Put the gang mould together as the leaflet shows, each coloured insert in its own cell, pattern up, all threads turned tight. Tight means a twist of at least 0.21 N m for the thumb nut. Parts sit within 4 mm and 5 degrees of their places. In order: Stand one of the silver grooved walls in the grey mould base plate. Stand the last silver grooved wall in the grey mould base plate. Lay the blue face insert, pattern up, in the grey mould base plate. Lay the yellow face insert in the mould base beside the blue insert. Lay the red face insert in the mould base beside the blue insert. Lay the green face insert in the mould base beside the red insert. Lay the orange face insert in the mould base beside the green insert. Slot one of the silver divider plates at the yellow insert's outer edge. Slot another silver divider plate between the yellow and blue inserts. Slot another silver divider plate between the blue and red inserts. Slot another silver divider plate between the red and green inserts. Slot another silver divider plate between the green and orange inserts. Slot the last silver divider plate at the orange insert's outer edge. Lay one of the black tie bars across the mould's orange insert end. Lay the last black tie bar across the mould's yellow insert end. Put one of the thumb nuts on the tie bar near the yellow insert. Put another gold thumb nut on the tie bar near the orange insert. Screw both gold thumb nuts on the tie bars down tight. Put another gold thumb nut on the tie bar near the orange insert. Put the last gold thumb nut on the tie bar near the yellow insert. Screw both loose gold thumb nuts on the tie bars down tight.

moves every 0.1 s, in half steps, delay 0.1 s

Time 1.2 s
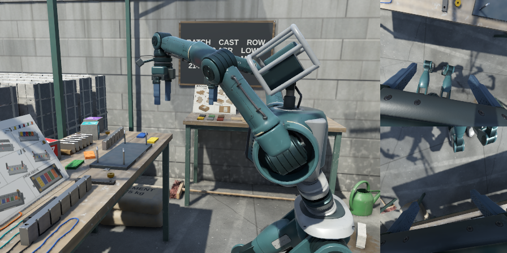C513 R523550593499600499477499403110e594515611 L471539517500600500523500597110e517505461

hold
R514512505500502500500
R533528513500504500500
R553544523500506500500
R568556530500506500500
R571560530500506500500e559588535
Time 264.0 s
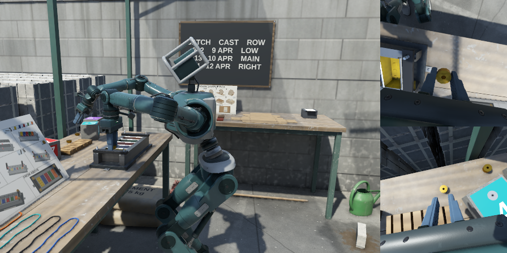C513 R327592665445583511519500598021e418535704 L416592541500600500478500402029e474542494

R458534503506554512500
R473536502504536508500e475546440
R488528503502520504500e486536472
R496514502e495516491
Re498504499
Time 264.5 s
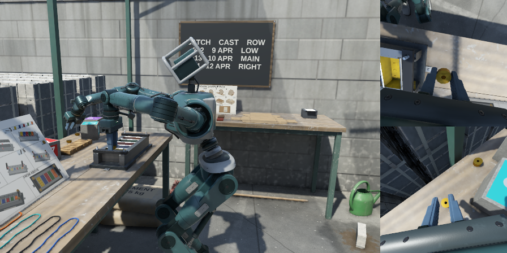C513 R318601666448577537558500582021e409545685 L415592541500600500478500402029e474542494

hold
hold
R497518500502500501524
R493538499
R493550499
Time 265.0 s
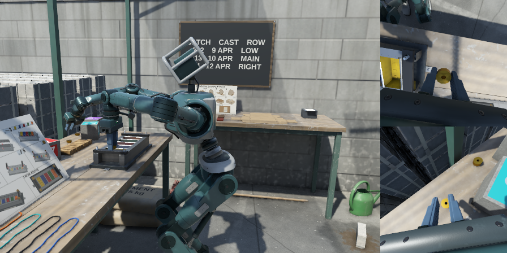C513 R317602666447576537558500582021e409547684 L416592541500600500478500402029e474542494

R497548500
R498542499
R500536500
R500530500
R500524500
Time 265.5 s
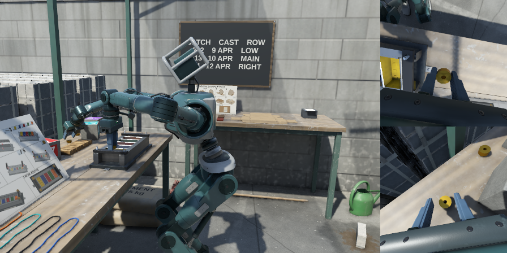C513 R316615666447576538558500581045e408553683 L415592541500600500478500402029e474542494

R500520500
R500518500
R500510500
hold
hold
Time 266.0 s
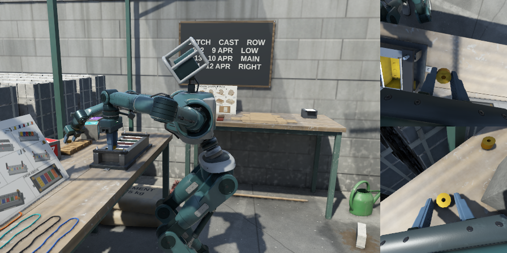C513 R316620666447576538558500582045e407556682 L415592541500600500478500402029e474542494

R500500500500500500460
R500500500500500500460
R500500500500500500460
R500500500500500500464
hold
hold
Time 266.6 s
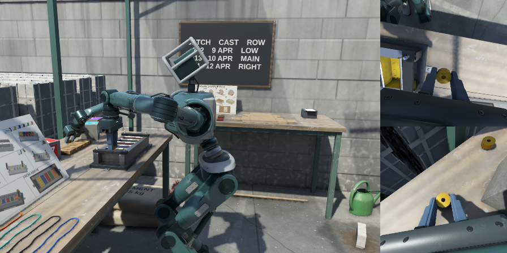C513 R316620666447576538558500582029e407556682 L415592541500600500478500402029e474542494

R500496500 L499500502500498500500
R503474500 L492498507500484500500
R511446499 L485498516500468500500
R535430494500498500500 L479496524500452500500
R560432491500496500500 L475496529500442500500
R579444490500496500500 L473496532500436500500e468476525
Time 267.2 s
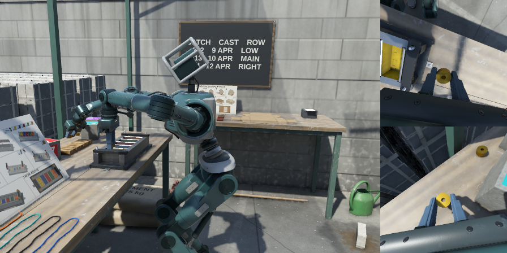C513 R320610665447576537557500582028e409549686 L413592544500600500500500400029e470540496

R588460487500496500500 L470496532500434500500
R594470487500496500500e530448543 L470496532500432500500
R597476486500496500500 L470498532500434500500
R598478485501496498500 L470496532500434500500
R598480485500496497500 L470496532500434500500
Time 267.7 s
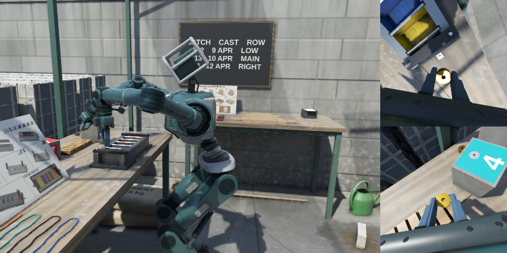C513 R344599662445576535554501584028e417534700 L404591553500600500558500419029e461535503

R598480485498496499500 L470496532500434500500
R598480485500496500500e525470520 L471496534500432500500e473478535
R598480485501496498500e526468512 L471496534500434500500
R598480485501496498500e523472510 L471498531500434500500
R598480485500496500500e521474509 L471504531500436500500
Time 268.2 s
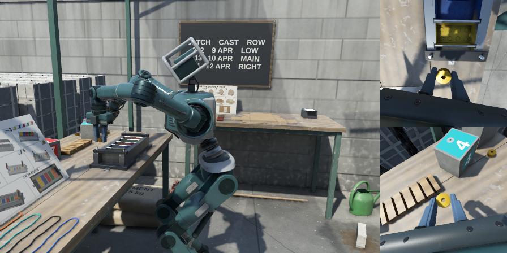C513 R373593657444576532549500587028e425524708 L396590563500600500597500475029e451529515

R598482485500496500500e519474502 L472512529500442500500
R598486485500496500500e516476495 L481524521500456500500
R592494485501496498500e510478487 L490530513502474501500
R570512488e499488482 L496520505
R542526492498498499500e492500478 L499506502500498500500
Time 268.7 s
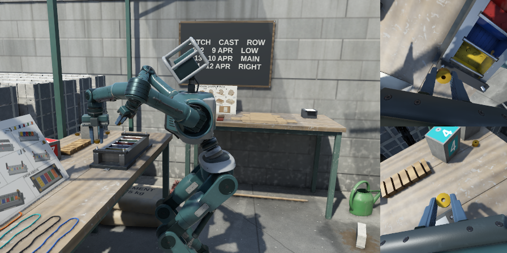C513 R397589654442576530546500589028e429519707 L390594569500600501599500515029e447529520

R518522496 L500500500
R506508499
hold
hold
L500500500
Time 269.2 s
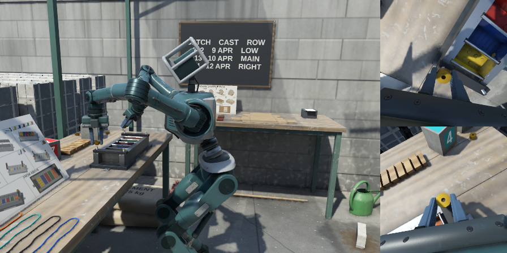C513 R403593653442576529545501589028e427519705 L390595569500600501599500516029e447529520

R501502496 L498504499
R503506492503500500500 L497508500
R503508492 L497510500
R501510496 L500508500
R501510498 L500508500
R500510500 L500510500
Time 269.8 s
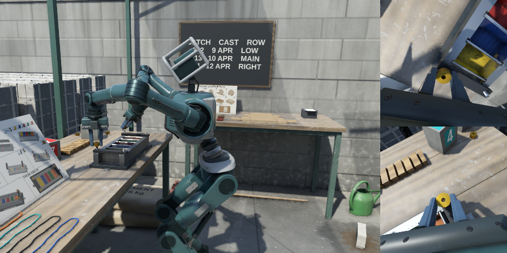C513 R403595651443576530545499589028e426519702 L390597569500600501599500515029e446530520

R500510500 L500510500
R500510500 L500510500
R500510500 L500508500
R500512500 L500508500
R500512500 L500510500
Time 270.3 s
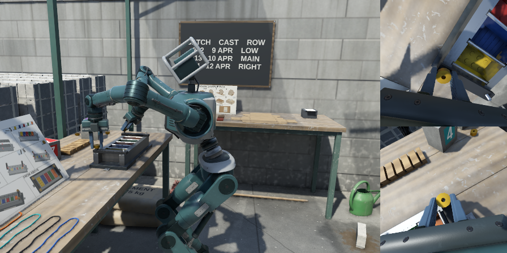C513 R403598652442576530545499589028e425520701 L390600569500600501599500515029e445531520

R500510500 L500514500
R498498499 L500500500
hold
hold
hold
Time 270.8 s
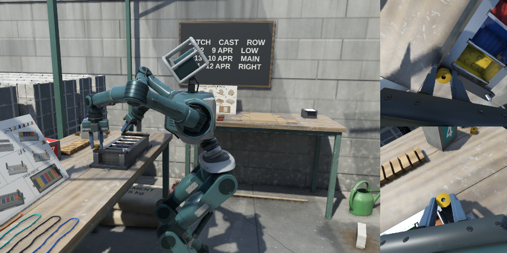C513 R404599652443576530545499589028e424521701 L390600569500600501599500515029e446531520

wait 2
L500500500500524500504
L500500500500552500500
L500502500500580500500
L500502500500602500500
L501502498500612500500
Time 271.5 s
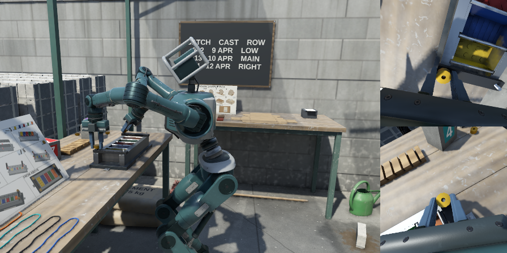C513 R404599652443576530545499589028e424521701 L390600569500600500598500480029e445533519

L501502498500614500500
L501502498500614500500e498512496
L501502498500614500500
L501502498500614500500
L501502498500616500500
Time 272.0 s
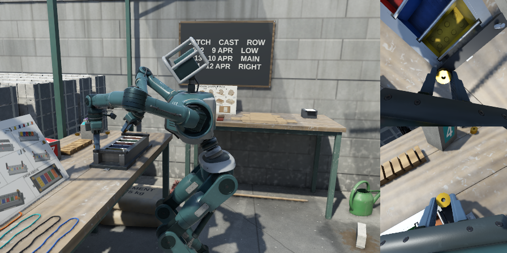C513 R404599652443576530545499589028e424521701 L390600569501600500530499404029e444538517

L501502498500616500500
L501502498501614498500e498510496
L501502498500614500500
L500502497500614500500
L500502497501614498500
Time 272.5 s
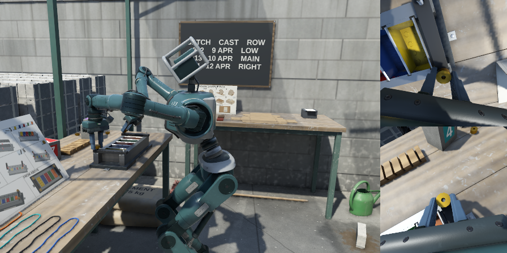C513 R404599652443577530545499589028e424521700 L390600569500600499429499429029e443542516

L500502497501614498500
L500502497500614500500e500508497
L500502497500614500500
L500502497500616500500
L500502497500614500500
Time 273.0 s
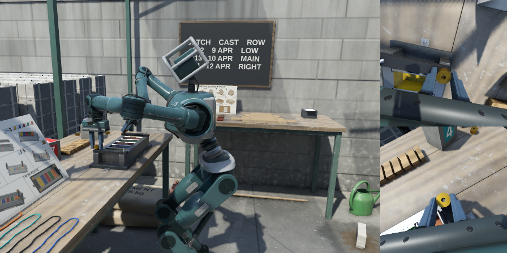C513 R404599652443577530545499589028e424521701 L390600569499600499404500529029e443545515

L498502499500614500500
L498502499500616500500e500504500
L498502499500614500500
L498502499500614500500
L500502500500614500500
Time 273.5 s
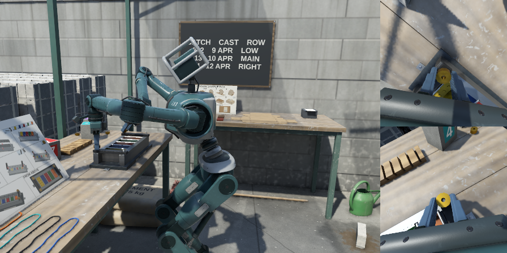C513 R404599652443577530545499589028e424521701 L390600569499600500480500598029e443548515

L500502500500608500500
L500502500500568500500
L498502499500524500500
hold
hold
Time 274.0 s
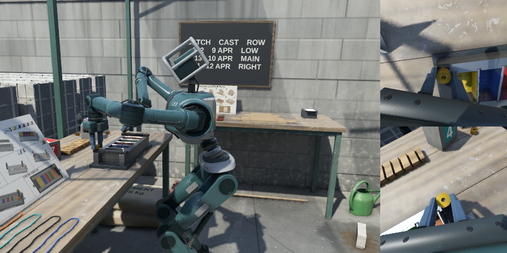C513 R403599652443576530545499589028e424521701 L390600569499600500551500586029e442551514

L500500500500500500500
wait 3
R498500499499500502516 L500502500500476500510
R498500499498500499500 L501502498500448500508
R500504500491500483500 L501502498500420500500
R502506501483500467500 L500500500498398499500
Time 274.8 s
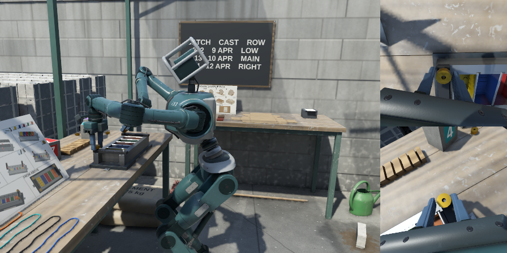C513 R403599651443576529545500589039e424521701 L390600569499600500534500594037e442550514

R500506503479500458500 L499498502498388499500e499488504
R502504501479500458500 L500498500500388500500
R503502500479500458500 L500500500502386501500
R503502500479500458500 L500500500501386498500e502490501
R503500500479500458500 L500498500501386498500
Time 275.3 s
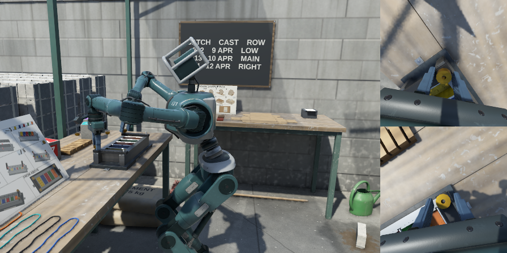C513 R404600651474596514545500589044e427529716 L390600569499600499438500578037e442548515

R503500500479496461500 L500498500500386500500
R500500500488480476500 L501500498500386500500
R500500500496460492500 L500500500500386500500e503484502
R500500500500436500500 L500500500500388500500
R500500500502416501500e497506500 L500498500500388500500
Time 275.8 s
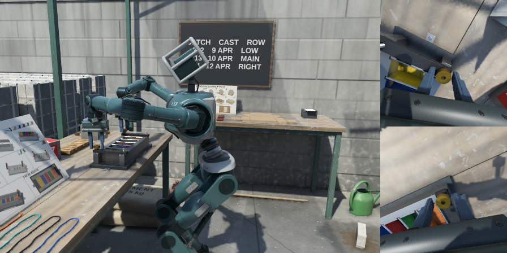C513 R404599651500600499531500595044e428536722 L390600569500600500402500482037e443545515

R500500500502408501500 L500498500498386499500
R500500500500408500500 L500498500498386499500
R499500502501408498500 L500500500500386500500
R500500500501408498500e497508500 L500500500500386500500e505482504
R500500500500408500500 L500500500500388500500
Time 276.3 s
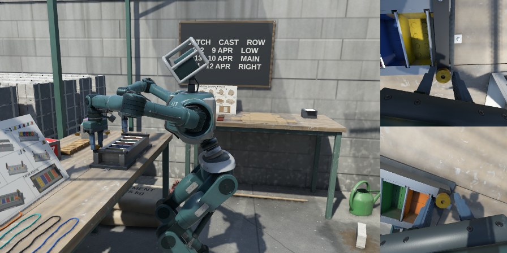C513 R404599651500600500450500587044e427539723 L390600569500600500469500405037e443542516

R500500500500406500500 L500498500499386502500
R500500500500406500500 L502498501498386499500
R500500500500408500500e499506502 L500500500498386499500
R500500500501408498500 L499500502500386500500
R500500500501406498500 L500500500500386500500e504478508
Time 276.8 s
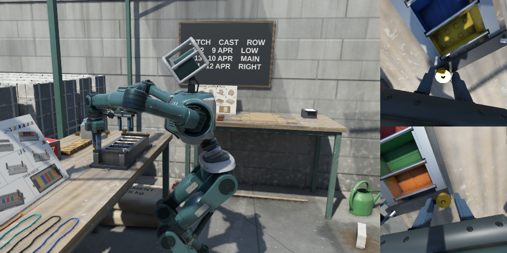C513 R404599651500600500402500518044e426542723 L390599569500600499568500427037e444538517

R500500500500408500500 L500498500500388500500
R500500500500408500500 L500498500500386500500
R500500500500406500500e499508502 L500498500500386500500
R500500500501406498500 L500500500500394500500
R500500500501408498500 L500500500500434500500
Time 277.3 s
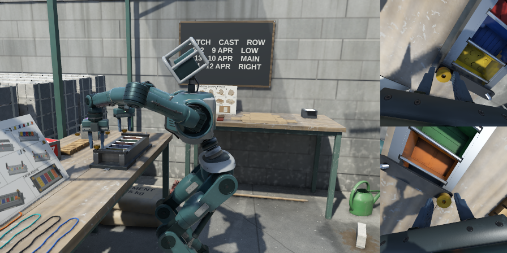C513 R404599651500600500424500435044e426545724 L390599569500600500597500525037e445532519

R500500500500408500500 L500500500
R500502500500408500500e500502500
R500500500501406498500
R500500500501406498500 L500500500500500500500
R500500500500408500500
